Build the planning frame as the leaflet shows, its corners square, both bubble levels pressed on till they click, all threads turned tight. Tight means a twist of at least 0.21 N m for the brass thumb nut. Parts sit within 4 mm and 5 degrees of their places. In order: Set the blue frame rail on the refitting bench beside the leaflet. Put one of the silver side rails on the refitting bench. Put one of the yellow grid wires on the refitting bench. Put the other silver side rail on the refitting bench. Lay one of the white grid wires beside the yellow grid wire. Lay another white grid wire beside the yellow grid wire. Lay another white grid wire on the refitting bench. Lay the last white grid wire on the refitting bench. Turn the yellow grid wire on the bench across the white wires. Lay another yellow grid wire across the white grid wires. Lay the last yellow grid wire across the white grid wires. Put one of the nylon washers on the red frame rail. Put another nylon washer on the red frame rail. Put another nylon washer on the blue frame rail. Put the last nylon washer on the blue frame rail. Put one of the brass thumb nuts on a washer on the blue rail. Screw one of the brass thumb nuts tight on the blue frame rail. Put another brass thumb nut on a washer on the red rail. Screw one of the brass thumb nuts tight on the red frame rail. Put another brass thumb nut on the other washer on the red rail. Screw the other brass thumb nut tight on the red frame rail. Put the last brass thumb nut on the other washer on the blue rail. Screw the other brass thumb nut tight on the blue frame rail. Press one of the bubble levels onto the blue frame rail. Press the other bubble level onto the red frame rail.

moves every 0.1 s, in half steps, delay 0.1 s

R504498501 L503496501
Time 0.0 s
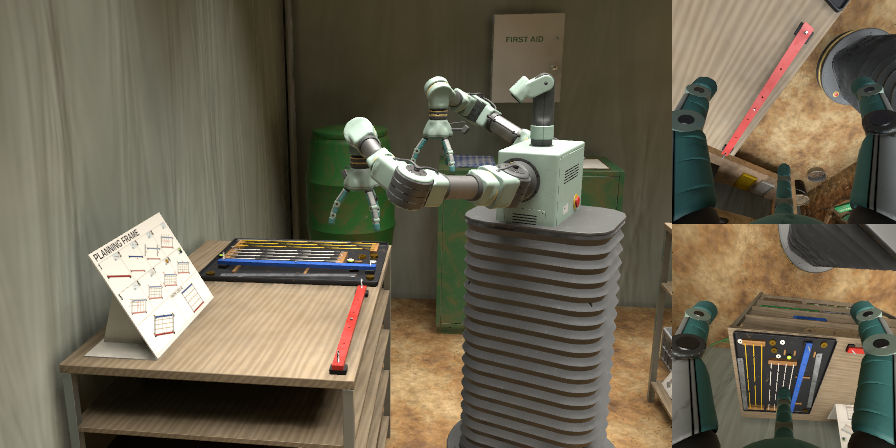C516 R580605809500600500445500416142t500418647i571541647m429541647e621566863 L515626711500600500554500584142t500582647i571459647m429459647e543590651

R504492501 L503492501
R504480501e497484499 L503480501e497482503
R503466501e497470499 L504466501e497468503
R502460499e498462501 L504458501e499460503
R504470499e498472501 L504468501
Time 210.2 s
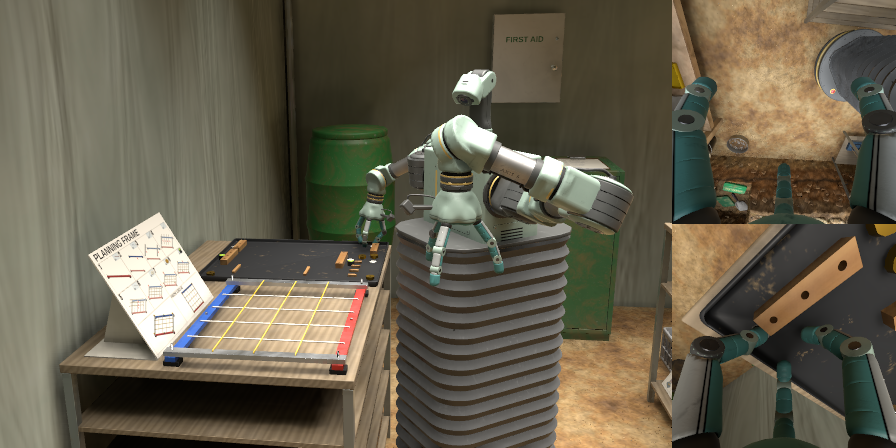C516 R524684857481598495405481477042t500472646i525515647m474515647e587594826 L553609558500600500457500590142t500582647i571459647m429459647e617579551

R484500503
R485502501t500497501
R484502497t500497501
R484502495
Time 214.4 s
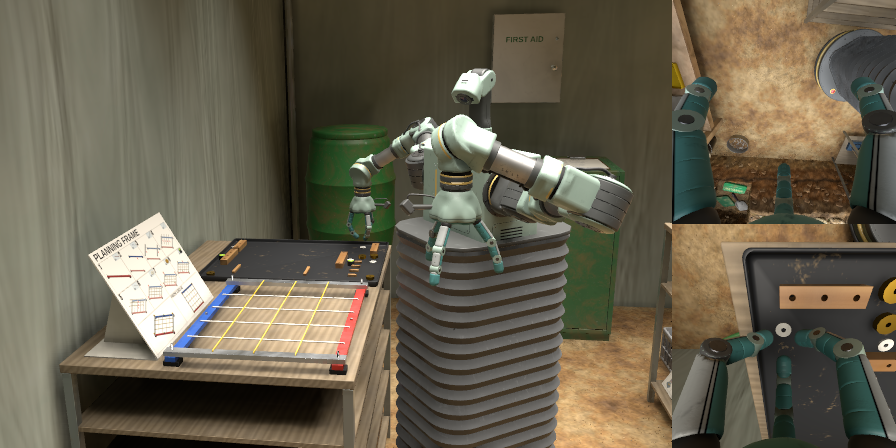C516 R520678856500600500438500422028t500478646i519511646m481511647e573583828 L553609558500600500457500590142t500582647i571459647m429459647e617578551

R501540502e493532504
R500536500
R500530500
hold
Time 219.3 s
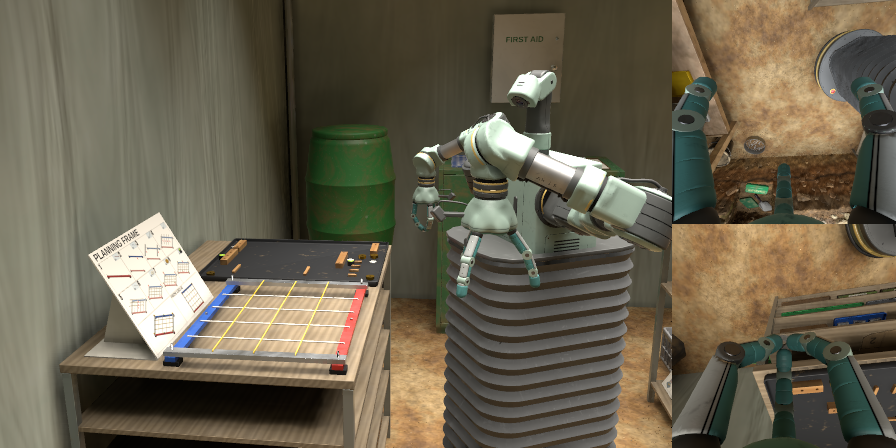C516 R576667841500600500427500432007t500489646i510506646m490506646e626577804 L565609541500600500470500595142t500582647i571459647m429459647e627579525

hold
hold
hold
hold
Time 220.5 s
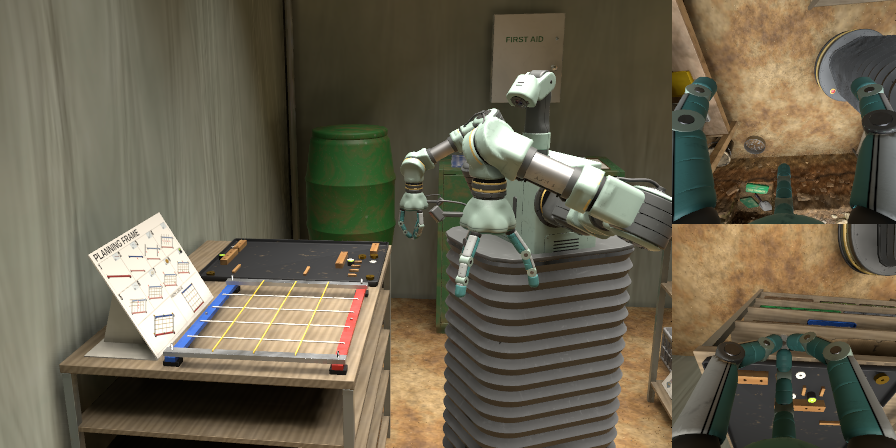C516 R561667817500600500445501416007t500489646i510506646m490506646e622574804 L565609541500600500470500595142t500582647i571459647m429459647e627579525

R420498351498460501500
R420498351498460501500
R420498351500460500500
R419498354500458500500e385546514
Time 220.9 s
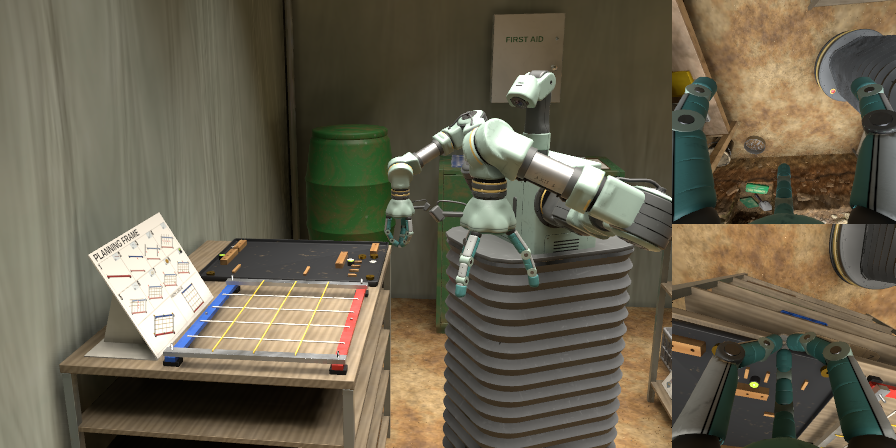C516 R546667790500600500469500405007t500489646i510506646m490506646e606576807 L565609541500600500470500595142t500582647i571459647m429459647e627579525

R419498354501458502500
R419498354498458501500
R419496354498460501500
R421498353498460501500
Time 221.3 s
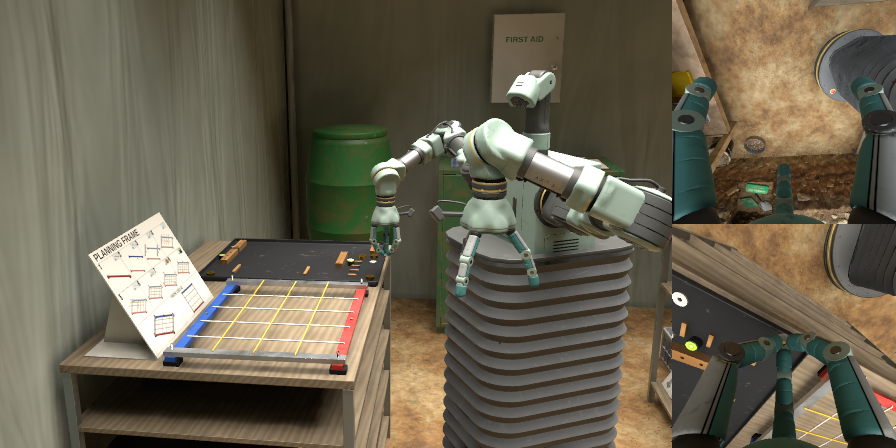C516 R534667769500600500489500401007t500489646i510506646m490506646e590583808 L565609541500600500470500595142t500582647i571459647m429459647e627579525

R424496356498460501500
R428498363499462503500
R439496383501468502500
R451498407501474502500
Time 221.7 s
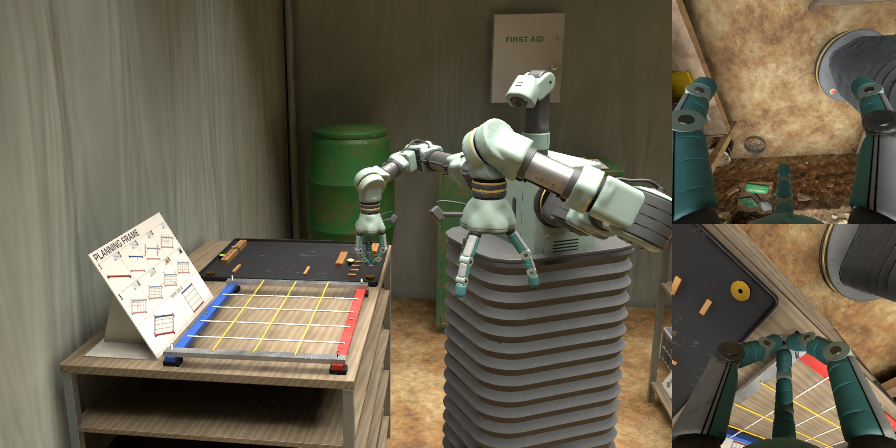C516 R521667747500600500511500401007t500489646i510506646m490506646e566597803 L565610541500600500470500595142t500582647i571459647m429459647e627579525

R470496440
R486498471
R497498490498498501500
hold
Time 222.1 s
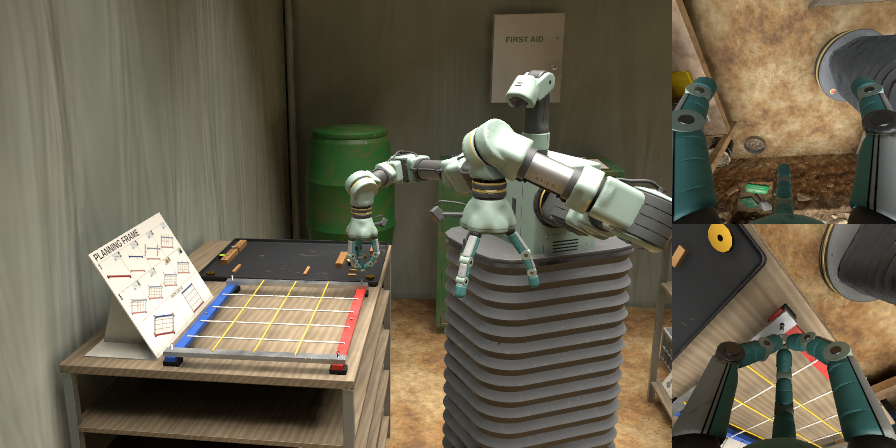C516 R515667737500600500520500402007t500489646i510506646m490506646e553605797 L565610541500600500470500595142t500582647i571459647m429459647e627579525

hold
hold
R501506502
R501514504
R500524506
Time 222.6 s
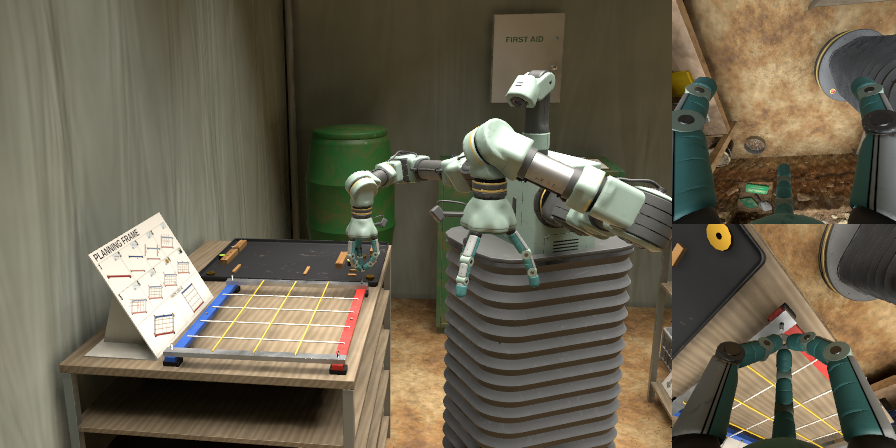C516 R515667737500600500520500402007t500489646i510506646m490506646e553605797 L565609541500600500470500595142t500582647i571459647m429459647e627579525

R500530506
R501532504
R501530502
R503528501
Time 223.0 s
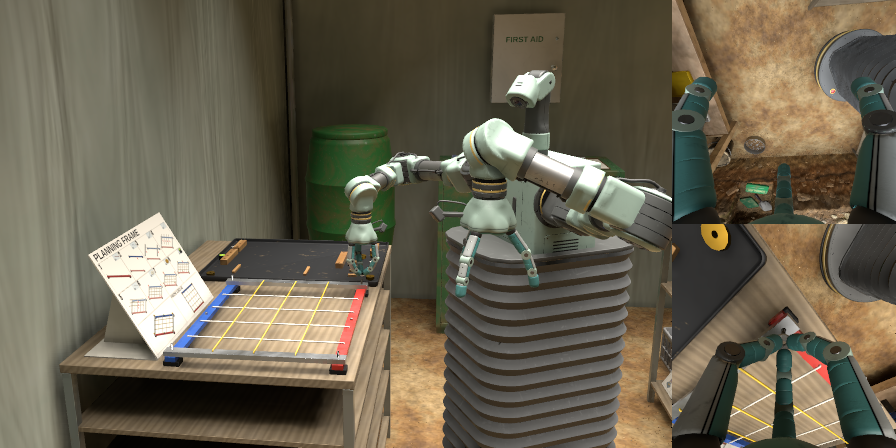C516 R515672737500600500520500402007t500489646i510506646m490506646e553606797 L565609541500600500470500595142t500582647i571459647m429459647e627579525

R503524501
R502520499
R502516499m510494494
Rt500504497i493496496m507496496
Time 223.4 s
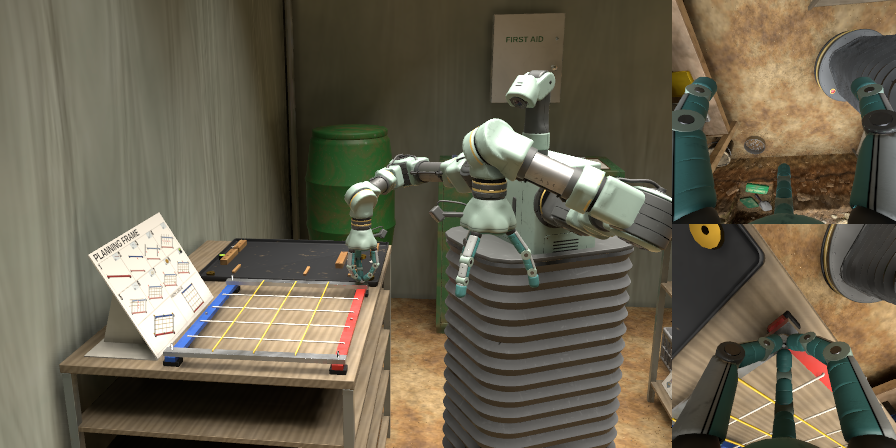C516 R515676737500600500520500402007t500489646i510506646m490506646e553608796 L565609541500600500470500595142t500582647i571459647m429459647e627579525

Rt500498499i500500499m500500499
Rt500493500i505503500m495503500
Rt500493501i506503501m494503501
Rm495503501
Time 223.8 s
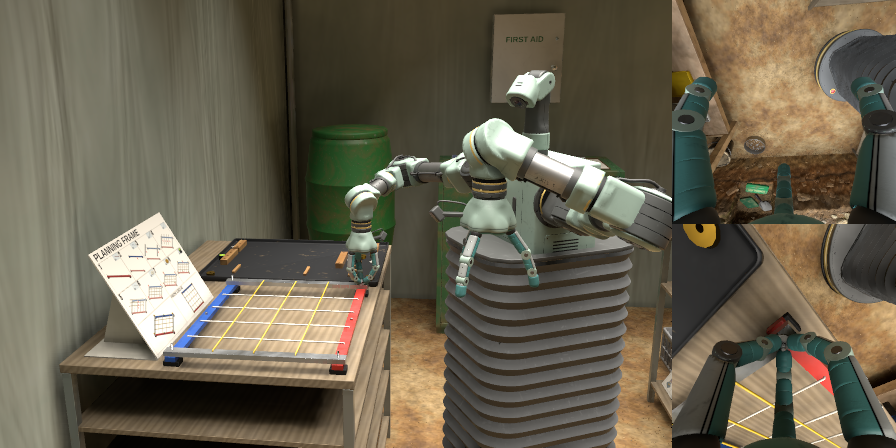C516 R515678737500600500520500402010t500487645i511506645m489506645e553608796 L565609541500600500470500595142t500582647i571459647m429459647e627579525

Ri502501501
R501486502
R503476501
R503464501
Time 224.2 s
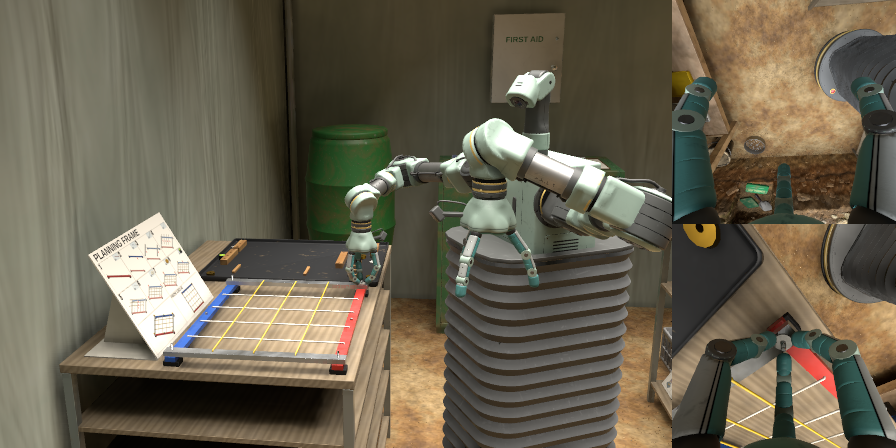C516 R515677737500600500520500402020t500482647i516509647m484509646e553608796 L565609541500600500470500595142t500582647i571459647m429459647e627579525

R503464501
R503472501
hold
hold
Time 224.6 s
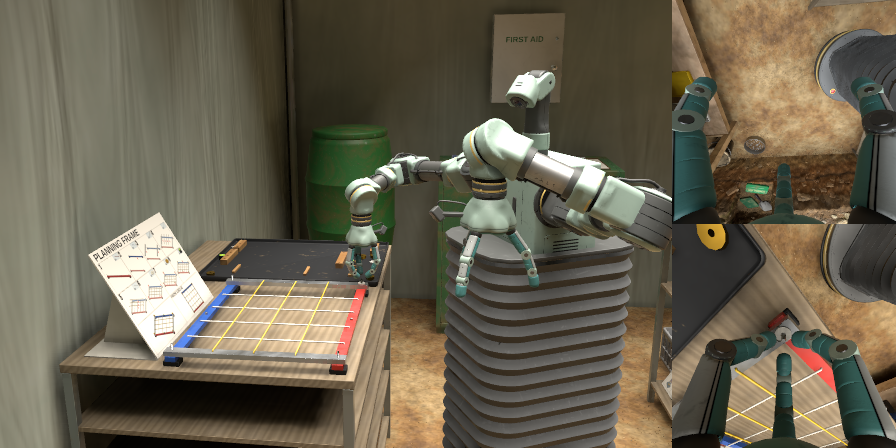C516 R515672737500600499520500402020t500482647i516509647m484509646e554606797 L565609541500600500470500595142t500582647i571459647m429459647e627579525

hold
hold
R503490510500496500500
R505484522500492500500t500496500i503502500m497502500
R508480552500484500500
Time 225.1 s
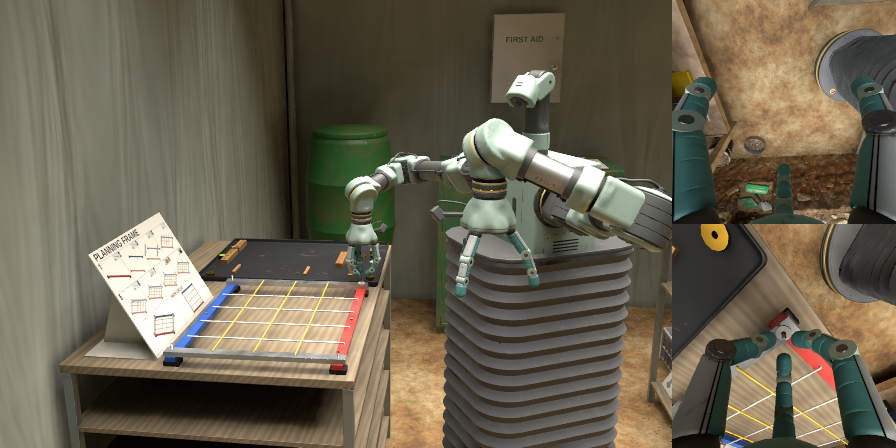C516 R515671738500600500521500402021t500482647i516509647m484509646e554606797 L565610541500600500470500595142t500582647i571459647m429459647e627579525

R513482580500474500500
R519488618500462500500
R525494641500454500500
R526500660500448500500e608430541
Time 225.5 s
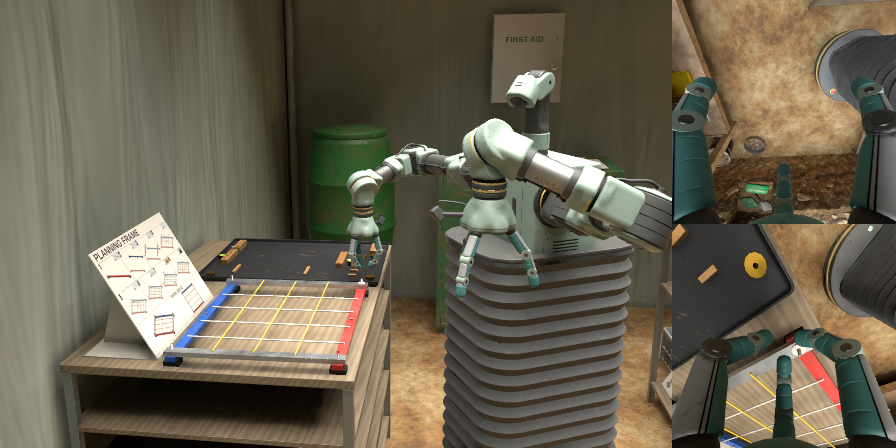C516 R517669751500600499535499406027t500478647i519511647m481511647e562600802 L565609541500600500470500595142t500582647i571459647m429459647e627579525

R529502667502446499500e600436529
R528502670501444502500
R530504669501444502500
R530504669501444502500
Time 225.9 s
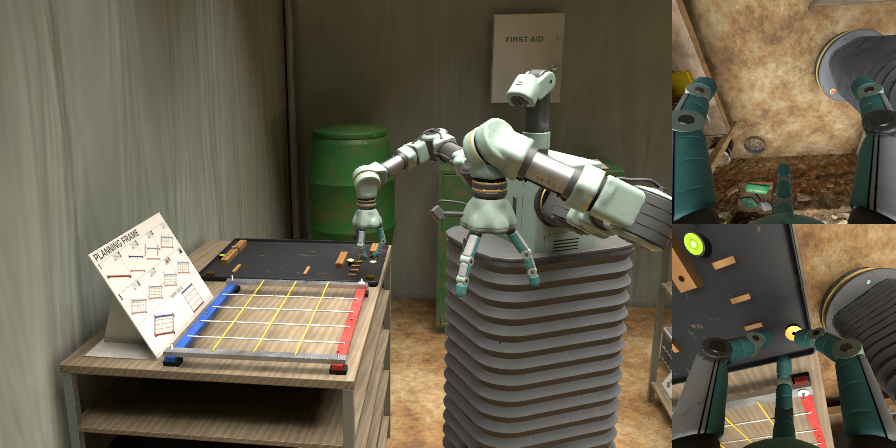C516 R522670778500600499561499421028t500478647i519511647m481511647e579589807 L565609542500600500470500595142t500582647i571459647m429459647e627579525

R528506663502444499500
R525512648502450499500
R522522625502458499500
R516532589501470502500
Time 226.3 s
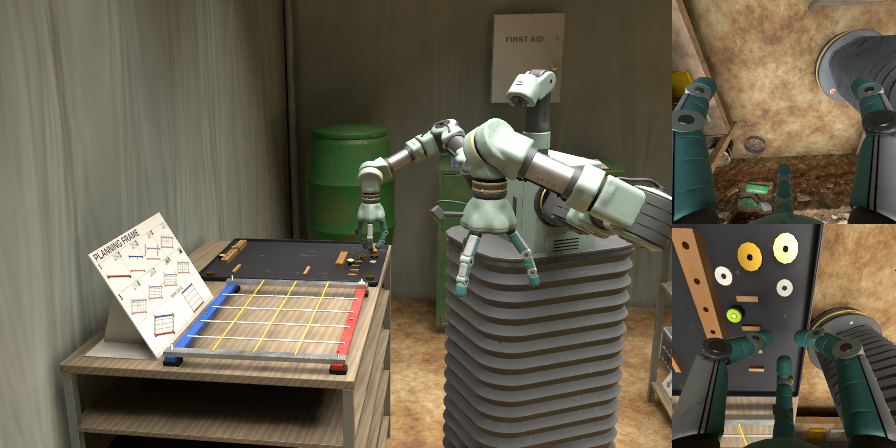C516 R526671803501600500581499442028t500478647i519511647m481511647e589582808 L565609542500600500470500595142t500582647i571459647m429459647e627579525

R510536558501480502500
R505528530
R504514511502494499500
hold
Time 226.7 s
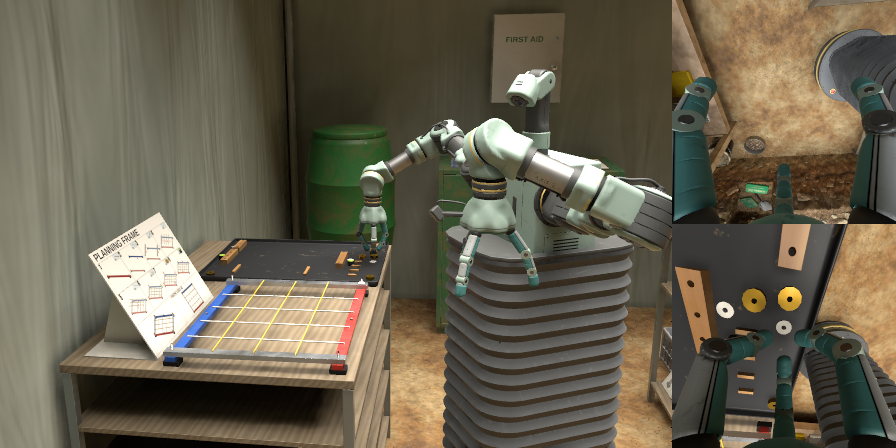C516 R527677813500600499587500452028t500478647i519511647m481511647e588582808 L565609542500600500470500595142t500582647i571459647m429459647e627579525

hold
R502498499
hold
R502504499
R502516499
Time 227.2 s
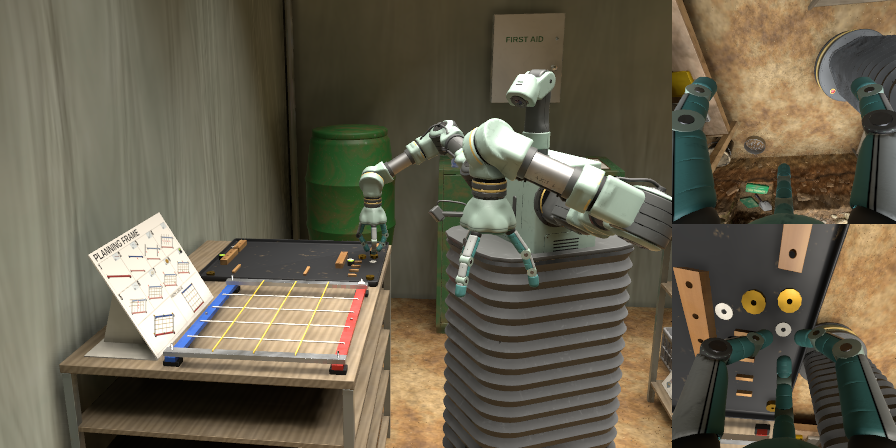C516 R528677813501600500588500452028t500478647i519511647m481511647e588583808 L565609542500600500470500595142t500582647i571459647m429459647e627579525

R502528499
R502538499
R500538500
R501534497
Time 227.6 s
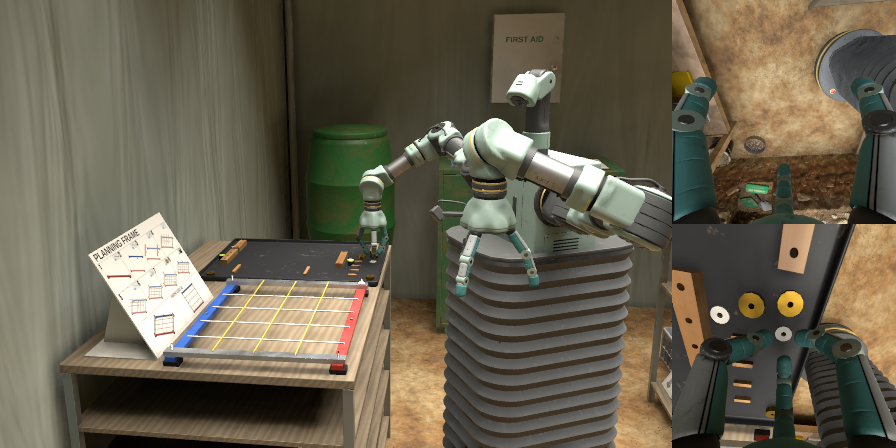C516 R527681813500600500588500452028t500478647i519511647m481511647e586584808 L565609542500600500470500595142t500582647i571459647m429459647e627579525

R500522500
R502512499
hold
hold
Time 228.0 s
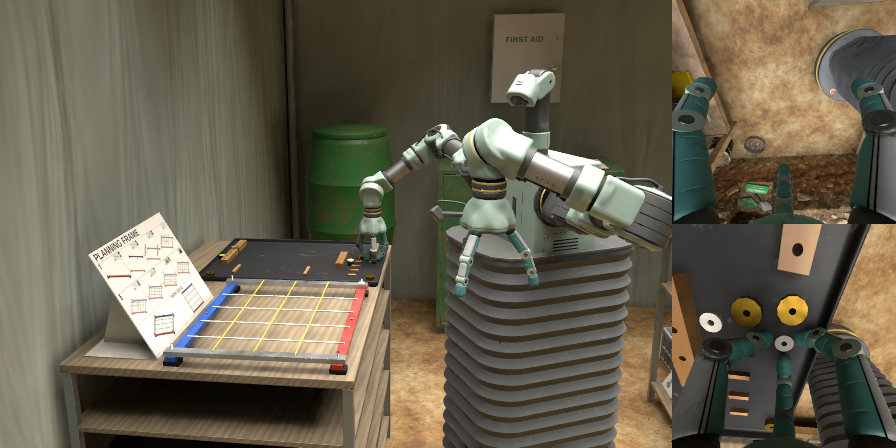C516 R527686813501600500588500452027t500478646i519511647m481511646e584586808 L565609542500600500470500595142t500582647i571459647m429459647e627579525

Rt500505500i496498500m504498500
hold
Rt500505500i496498500m504498500
Rt500505500i496497500m504498500
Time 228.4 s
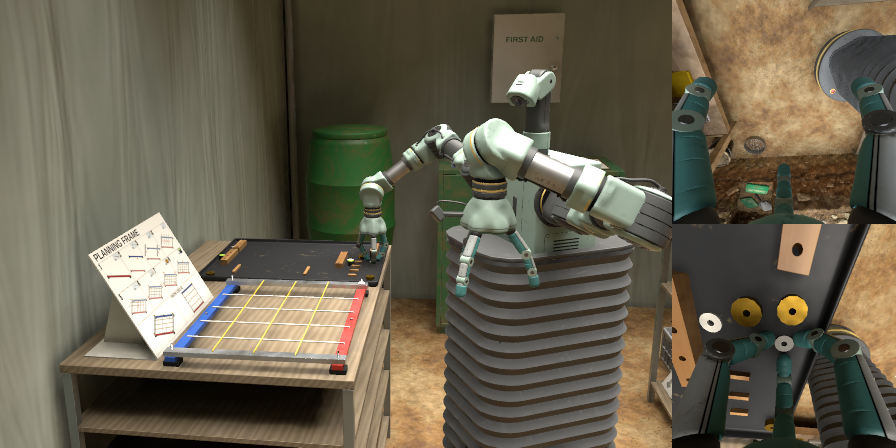C516 R527686813500600500588500452022t500481647i516509647m484510646e584586808 L565609541500600500470500595142t500582647i571459647m429459647e627579525

Rt500505500i496497500m504498500
Rt500505500i496498500m504497500
Rt500505500i496498500m504497500
Rt500502499i497498499m503498499
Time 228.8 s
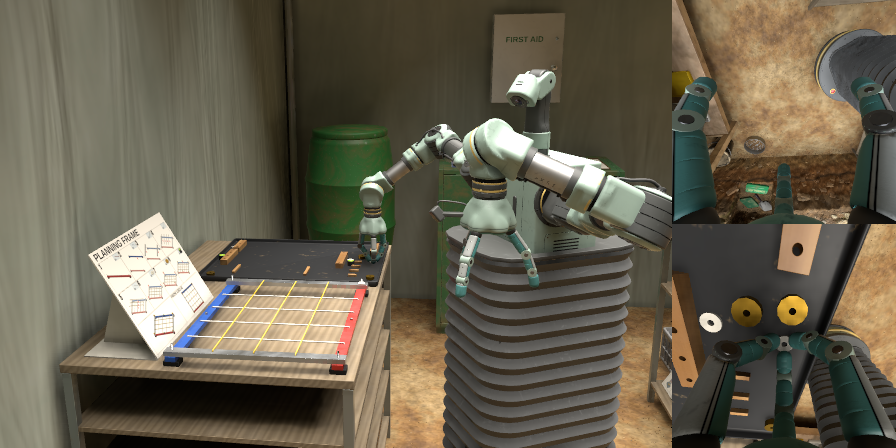C516 R527686813500600500588500452012t500487647i512507647m488508647e584586808 L565609541500600500470500595142t500582647i571459647m429459647e627579525

Rt500505498i492496496m507496496
Rt500507496i489494494m510494494
R502498499i489494494m510494494e504504501
R502490499t500508496m511494494e509504501
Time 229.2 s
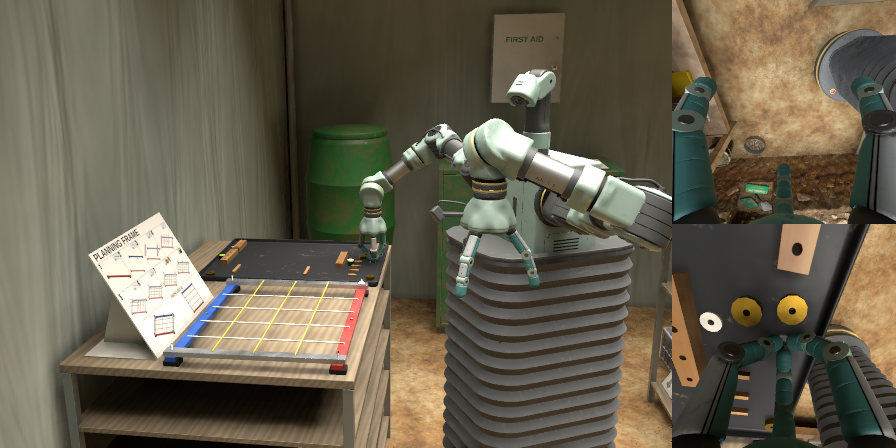C516 R527686813500600500588500452007t500490646i510506646m490506646e584586808 L565609541500600500470500595142t500582647i571459647m429459647e627579525

R502476499
R502454499
R502434499
R502420499
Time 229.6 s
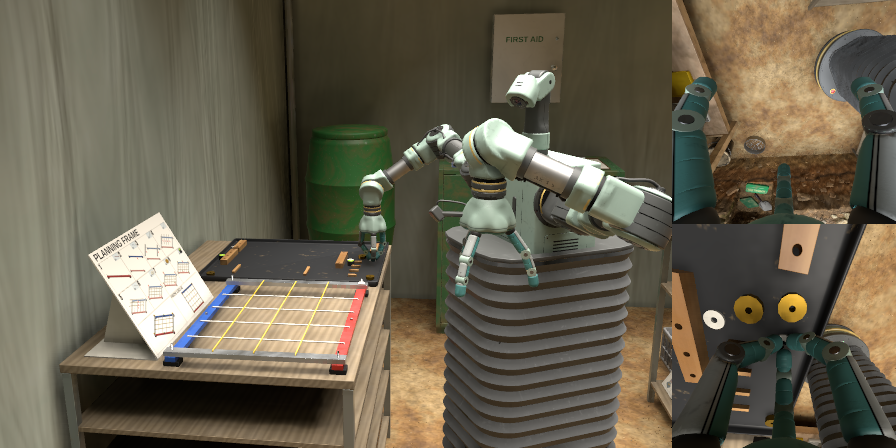C516 R527683813501600500588500452007t500489646i510505646m490506646e586586808 L565609542500600500470500595142t500582647i571459647m429459647e627579525

R502418499
R502424499
R502442499
hold
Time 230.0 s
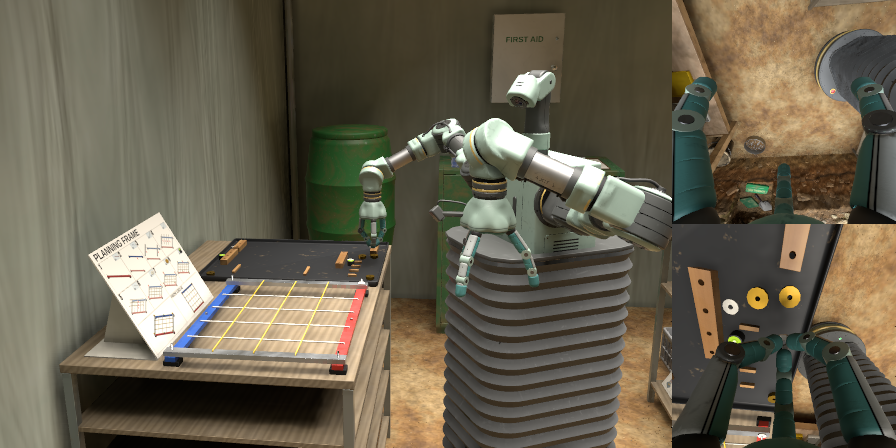C516 R527671813500600500588500452007t500489646i510505646m490506646e590581808 L565609542500600500470500595142t500582647i571459647m429459647e627579525

R502484499
hold
hold
hold
